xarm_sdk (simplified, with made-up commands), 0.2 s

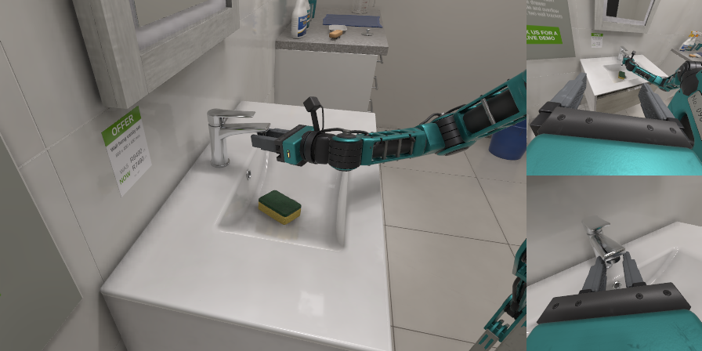R 371 -649 899, 35 -92 -17, -94 -35 0, 32. L 312 64 1191, 26 -93 -26, -96 -27 1, 94. Camera 729 -57 1275, -43 -70 -57, -85 52 0
right.set_servo_cartesian([370.7, -648.6, 898.7, -179.5, -80.0, -70.0])
right.set_gripper_position(286)
left.set_servo_cartesian([311.6, 64.2, 1190.7, 178.1, -74.9, -72.2])
left.set_gripper_position(850)

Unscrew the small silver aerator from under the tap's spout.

right.set_servo_cartesian([370.7, -647.9, 898.8, -179.4, -80.0, -60.5])
left.set_servo_cartesian([311.6, 64.2, 1190.8, 178.1, -74.9, -72.2])
